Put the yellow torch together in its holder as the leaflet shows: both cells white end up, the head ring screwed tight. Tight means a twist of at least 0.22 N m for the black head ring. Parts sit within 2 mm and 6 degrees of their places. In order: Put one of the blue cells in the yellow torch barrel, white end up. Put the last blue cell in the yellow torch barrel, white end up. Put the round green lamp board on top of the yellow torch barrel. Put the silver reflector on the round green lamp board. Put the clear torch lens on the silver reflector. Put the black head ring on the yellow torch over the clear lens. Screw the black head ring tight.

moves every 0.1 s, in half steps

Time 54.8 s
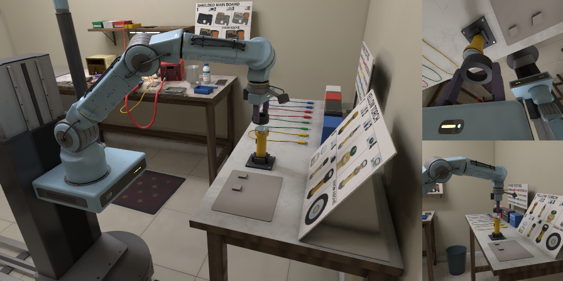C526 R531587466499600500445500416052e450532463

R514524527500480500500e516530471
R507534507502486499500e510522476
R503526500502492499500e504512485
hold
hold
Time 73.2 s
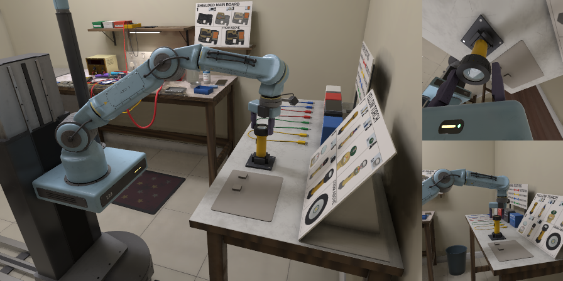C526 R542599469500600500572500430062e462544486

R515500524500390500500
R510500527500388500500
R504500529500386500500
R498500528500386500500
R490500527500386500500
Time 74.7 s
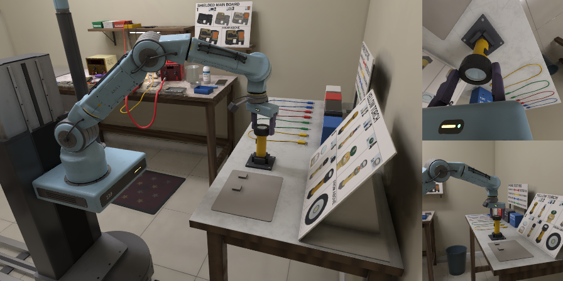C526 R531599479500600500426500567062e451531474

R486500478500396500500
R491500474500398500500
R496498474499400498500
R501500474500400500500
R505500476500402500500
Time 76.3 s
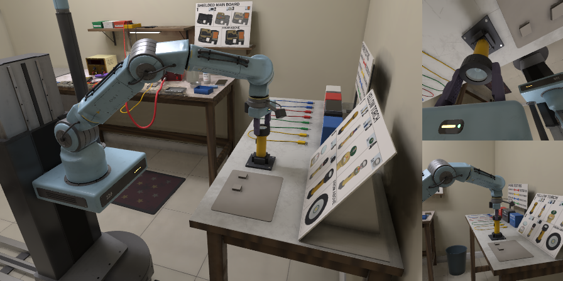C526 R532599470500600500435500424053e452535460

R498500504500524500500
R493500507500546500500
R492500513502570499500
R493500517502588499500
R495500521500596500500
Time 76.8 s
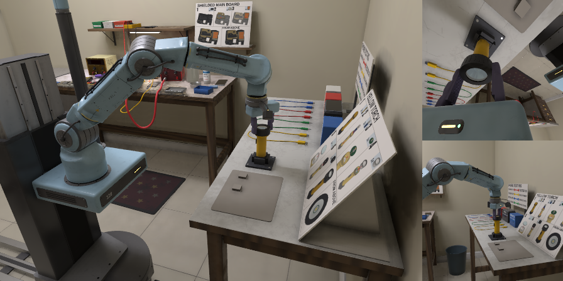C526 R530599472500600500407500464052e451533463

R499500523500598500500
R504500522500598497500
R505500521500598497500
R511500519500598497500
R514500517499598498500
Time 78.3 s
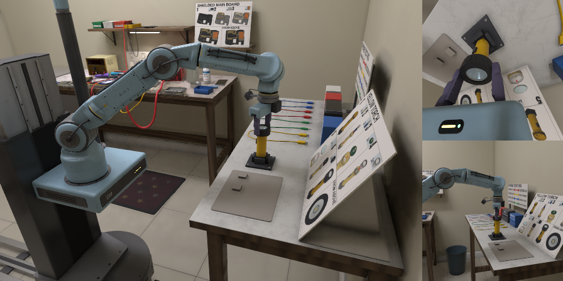C526 R541600479500600500573500568052e460541483

R510500480500598500500
R506500478498596501500
R504500478498598501500
R498500477500598500500
R495500479500598500500e499498498
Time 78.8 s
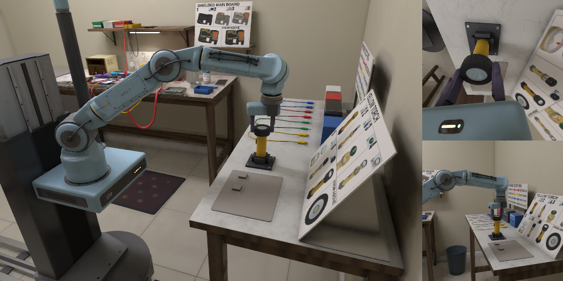C526 R543600473500600501599500483052e462544485

R492500481498598501500e497494502
R489500481500598500500e495492511
R486500483500598500500e493488515
R482500488500598500500
R481500491500598500500
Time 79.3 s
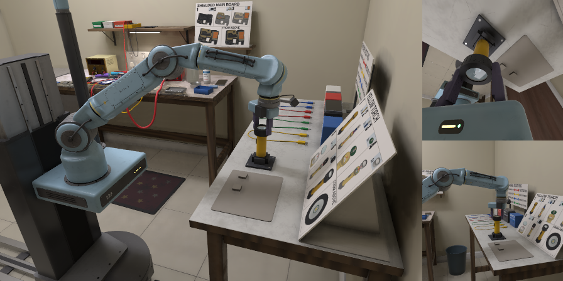C526 R539600469500600500546500411052e460541488

R479500495500598500500
R479500498501598502500
R478500504500598500500
R480500507500596500500
R483500510500584500500
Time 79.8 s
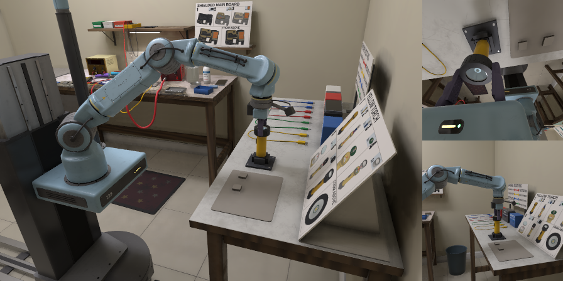C526 R534600469500600499459499409052e457538496

R487500509503570500500e499508540
R490500510503558500500e507520547
R494500509500548500500e507524544
R496500508500538500500e507524537
R496500505502528499500e509524530
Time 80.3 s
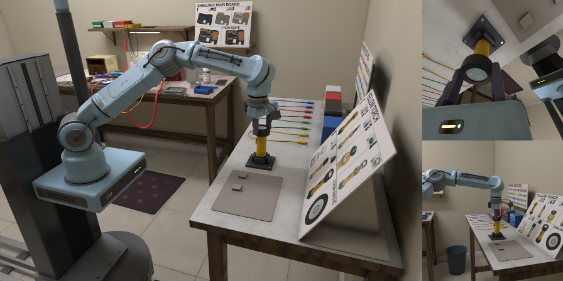C526 R531600470500600500421500438052e458542506

hold
R501500502500508500500
R501500502500504500490
R500500500500504500500
hold
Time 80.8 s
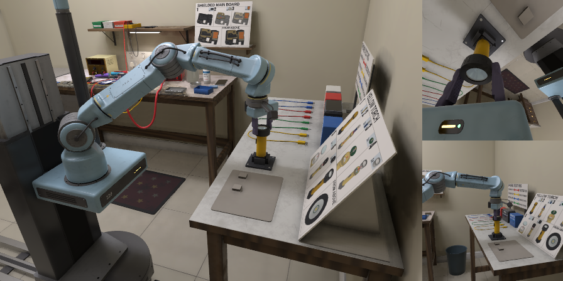C526 R531600471500600500418500443051e459544509

R500500500
hold
hold
R500500500500502500516
hold
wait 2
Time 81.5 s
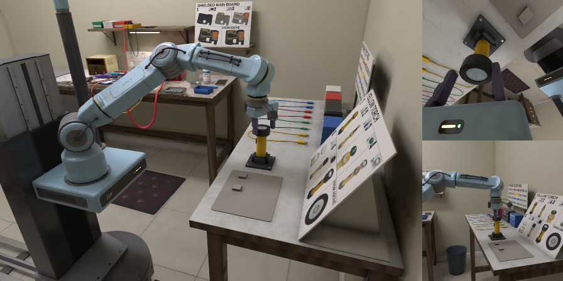C526 R531600471500600500417500444068e459544509

hold
hold
R499498498
R496498498e499502506
R495484496e500502507
R496462498e501500504
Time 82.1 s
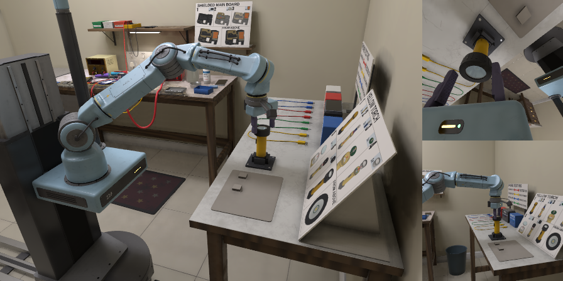C526 R530597470500600500417500444068e459545510

R493446497500492500500e496494501
R487444502500478500500e486480498
R478448504500466500500e476464498
R467456502500462500500
R461466504500462500500
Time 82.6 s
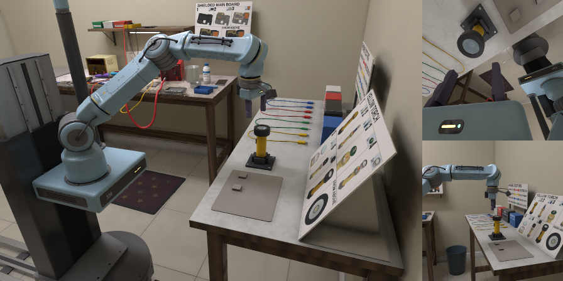C526 R524584471501600500434500425068e454538510

R456470504500464500500
R458472503500468500500
R462478503501474502500
R474486502501482502500
hold
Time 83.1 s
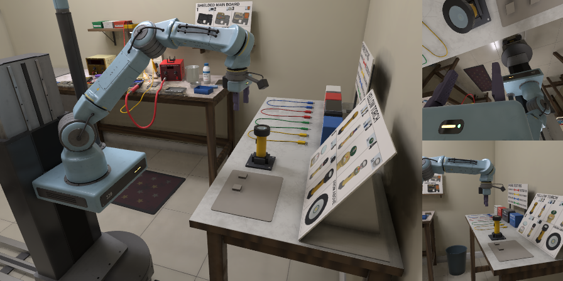C526 R515578471500600500454501411068e444527511

hold
R500500500
hold
hold
hold
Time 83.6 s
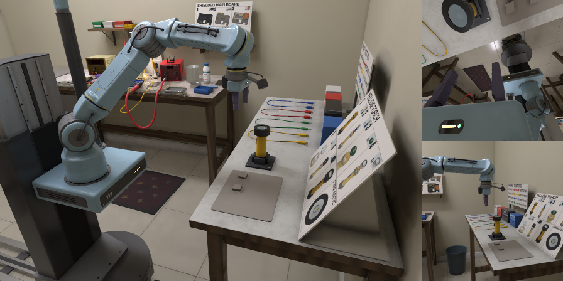C526 R515578471500600501454500411068e444527511

hold
hold
hold
hold
hold
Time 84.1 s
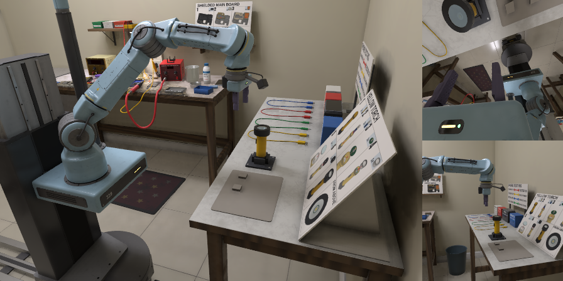C526 R515578471500600501454500411068e444527511

done
